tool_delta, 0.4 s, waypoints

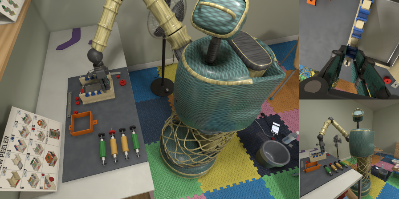R -332 877 766, 3 99 -13, -23 14 96, 23. Base. Camera 1012, -3 81 59, 100 4 0

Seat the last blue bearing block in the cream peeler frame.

R501501501500500500489 B500500500
